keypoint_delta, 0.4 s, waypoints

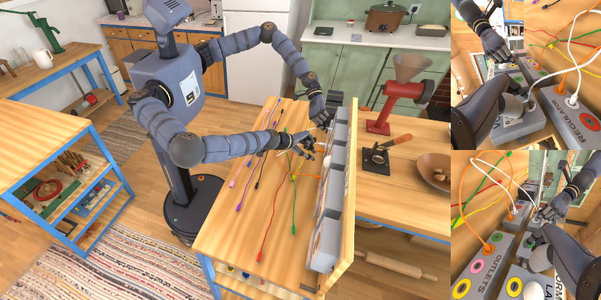R 292 659 621, 75 58 -31, 38 0 92, 12, tips 15 27 124, 15 66 125, 6 43 74, -10 40 66, -21 39 59. L 393 656 779, 62 66 -43, 56 0 83, 0, tips 21 -40 123, 15 -60 126, 6 -45 63, -10 -43 56, -22 -42 51. Base. Camera 1691, -5 70 71, 100 7 0

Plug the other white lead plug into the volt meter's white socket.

R500499500498502496501502504t500498500i500503500m500500500r500500500l501499500 L499500500504500504499500497t500501500i500498500m500501500r500500500l500500500 B499500500
